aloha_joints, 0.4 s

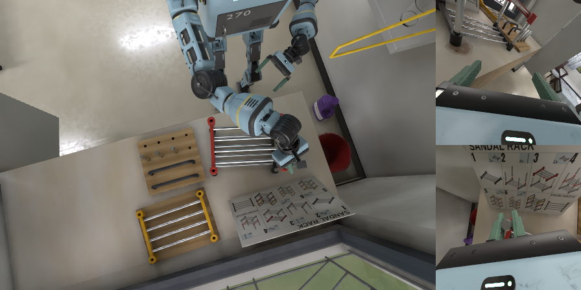R joints 89 -1 -48 55 38 -79 20, 697 0 301, 54 21 -82, 36 -93 0, 16. L joints -14 21 -18 131 -116 39 -35, 286 52 113, 50 -83 -24, -74 -56 37, 110. Torso joints 489. Base. Camera 698 -269 1190, -16 3 -99, 23 97 -1
[-0.242, 0.360, -0.312, 2.293, -2.018, 0.675, -0.604, 1.00, 1.553, -0.022, -0.844, 0.957, 0.669, -1.381, 0.352, 0.15, 0.489, 0.000, 0.000, 0.000]

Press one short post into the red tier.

[-0.241, 0.360, -0.312, 2.293, -2.018, 0.675, -0.605, 1.00, 1.521, -0.023, -0.852, 0.954, 0.652, -1.349, 0.355, 0.00, 0.489, 0.000, 0.000, 0.000]
